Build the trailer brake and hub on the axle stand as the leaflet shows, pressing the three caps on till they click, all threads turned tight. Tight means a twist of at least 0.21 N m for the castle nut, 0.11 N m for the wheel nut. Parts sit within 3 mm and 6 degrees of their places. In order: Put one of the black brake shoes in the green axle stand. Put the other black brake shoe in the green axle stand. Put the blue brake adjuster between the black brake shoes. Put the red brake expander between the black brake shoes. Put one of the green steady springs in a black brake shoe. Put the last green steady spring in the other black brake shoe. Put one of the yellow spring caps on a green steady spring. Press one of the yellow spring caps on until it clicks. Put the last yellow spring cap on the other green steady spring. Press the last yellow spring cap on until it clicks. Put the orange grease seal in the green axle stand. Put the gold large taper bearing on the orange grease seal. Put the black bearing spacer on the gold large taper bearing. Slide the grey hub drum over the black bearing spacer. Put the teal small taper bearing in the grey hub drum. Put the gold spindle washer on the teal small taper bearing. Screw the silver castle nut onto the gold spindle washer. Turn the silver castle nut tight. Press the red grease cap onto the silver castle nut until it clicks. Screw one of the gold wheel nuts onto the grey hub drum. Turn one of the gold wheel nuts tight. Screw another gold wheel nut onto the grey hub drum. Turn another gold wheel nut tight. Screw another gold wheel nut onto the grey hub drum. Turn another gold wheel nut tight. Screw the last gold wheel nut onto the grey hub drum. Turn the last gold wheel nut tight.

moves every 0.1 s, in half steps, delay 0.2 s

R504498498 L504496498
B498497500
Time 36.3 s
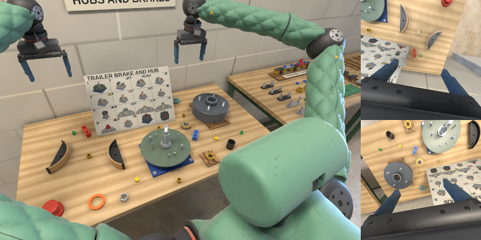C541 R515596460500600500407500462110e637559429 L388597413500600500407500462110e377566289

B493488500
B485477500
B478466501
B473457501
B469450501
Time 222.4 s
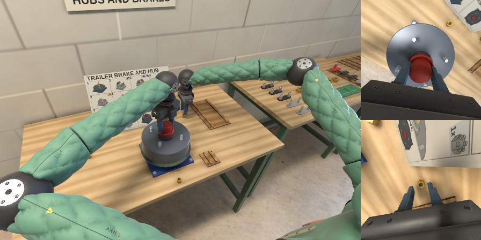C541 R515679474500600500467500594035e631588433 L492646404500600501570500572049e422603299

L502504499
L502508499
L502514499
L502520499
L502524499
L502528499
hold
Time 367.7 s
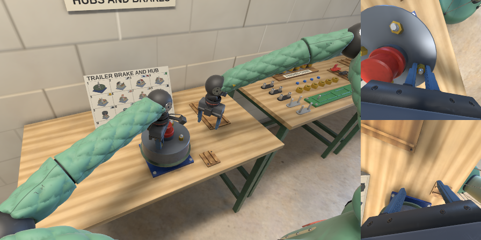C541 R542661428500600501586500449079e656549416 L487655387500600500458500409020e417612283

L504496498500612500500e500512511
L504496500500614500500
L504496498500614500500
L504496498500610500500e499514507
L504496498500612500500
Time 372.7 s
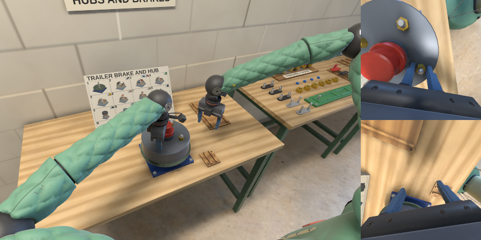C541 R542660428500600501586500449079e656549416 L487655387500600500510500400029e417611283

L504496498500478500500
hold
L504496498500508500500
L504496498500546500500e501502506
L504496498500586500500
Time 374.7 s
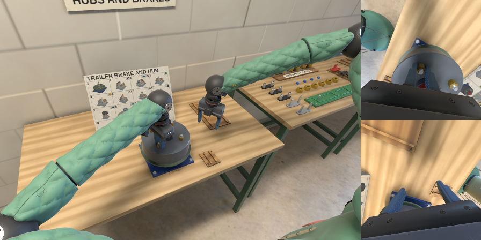C541 R542660428500600501586500449079e656549416 L487655387500600500448500585020e417618284

L502496499500610500500
L502496499500612500500e499512507
L502496499500610500500
L502496499500610500500
L502496499500610500500e501508508
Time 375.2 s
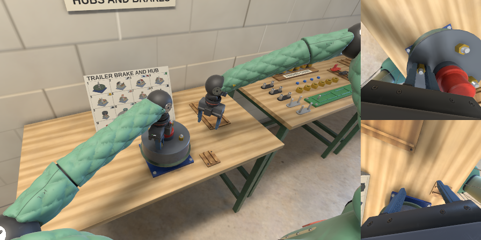C541 R542660428500600501586500449079e656549416 L487655387500600500554500584020e416620285

L502496499500614500500
L502496499500610500500
L502496499500576500500
L504496498500534500500
hold
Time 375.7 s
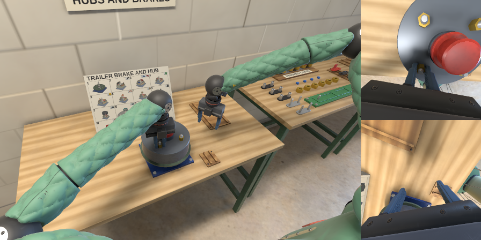C541 R542661428500600501586500449079e656549416 L487655387500600500598500518020e416622285

hold
L504496498500452500510e502492506
L502496499500406500508
L502496499500386500500
L504498498500386500500e502494506
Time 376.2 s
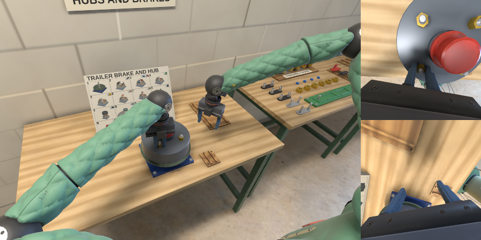C541 R542660428500600501586500449079e656549416 L487655387500600500589500546030e416621285

L504498498500386500500
L502496499500386500500
L502498499500386500500e502494506
L504496498498384501500
L504496498498384501500
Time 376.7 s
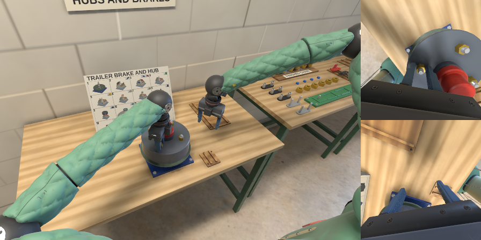C541 R542661428500600501586500449079e656549416 L487656387500600500506500600028e416619285

L502496499500394500500e502494504
L502498499500434500500
L504496498500474500500
hold
L502496499500500500471
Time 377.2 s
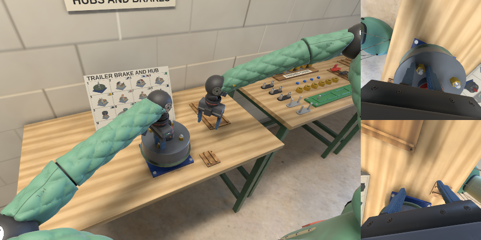C541 R542661428500600501586500449079e656549416 L487655387500600500438500578028e417617284

L502496499
hold
hold
L504496498501506502500
L504496498501534502500
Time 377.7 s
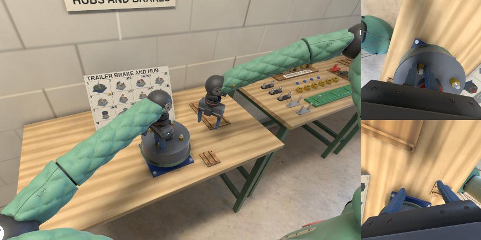C541 R542661428500600501586500449079e656549416 L487655387500600500438500578020e417617284

L504496498500566500500
L504496498500592500500
L504496498500606500500e499512507
L504496498500612500500
L504496498500612500500e501506508
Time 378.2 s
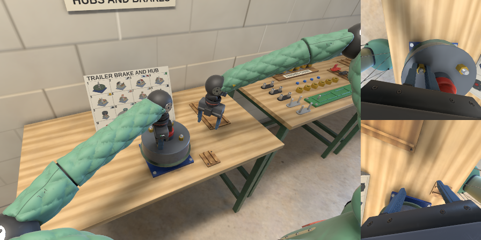C541 R542661428500600501586500449079e656549416 L487655387500600500496500600020e417619285

L504496498500614500500
L504496498500616500500
L502496499499616498500e501510508
L502496499499614498500
L504496498500616500500
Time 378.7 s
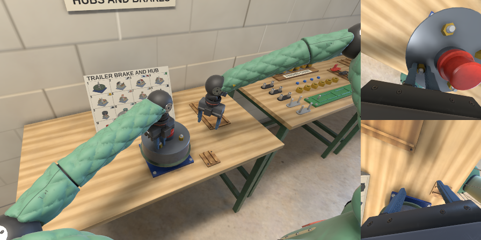C541 R542661428500600501586500449079e656549416 L487656387500600500584500555020e416621285

L504496498502614499500e501510506
L504496498502602499500
L504496498500584500500
L504496498500552500500
hold
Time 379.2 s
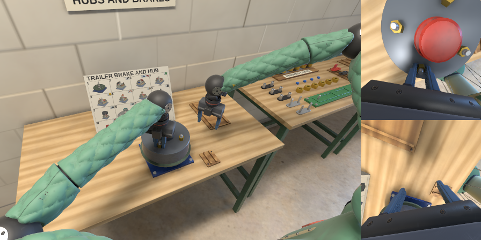C541 R542661428500600501586500449079e656549416 L487656387500600500593500464020e416623286

hold
L504496500500500500500
hold
L504496500500492500510
L504496500500452500500
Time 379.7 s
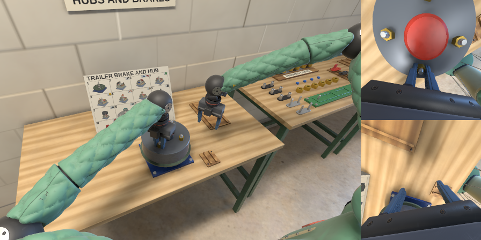C541 R542661428500600501586500449079e656549416 L487656387500600500590500456019e416623286

L503496501500410500500e502492504
L502498499500388500500
L501496497500386500500
L503498497500384500500e501494502
L502496499500384500500
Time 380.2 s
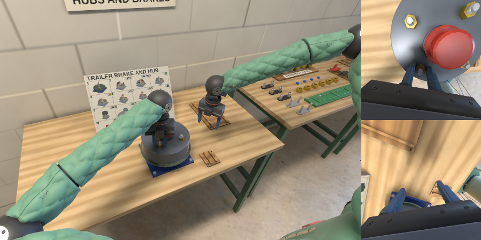C541 R542661428500600501586500449079e656550415 L487655387500600500592500538029e416622285

L502496499500384500500
L504496498500386500500e502494506
L504496498500386500500
L504496498500394500500
L502498499500432500500
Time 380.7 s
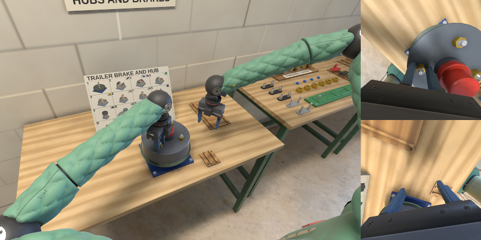C541 R542661428500600501586500449079e656549416 L487655387500600500523500597029e417619285

L502496499500474500500
hold
L504496498500500500471
hold
hold
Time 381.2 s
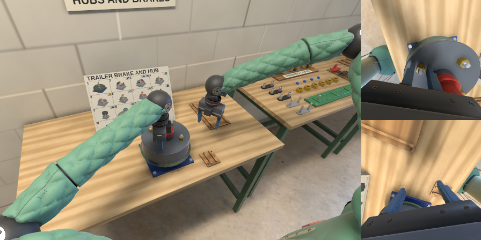C541 R542661428500600501586500449079e656549416 L487655387501600500493500600026e417619284

hold
L502496499501508502500
L502496499501546502500e501502508
L502496499500588500500
L502498499500610500500
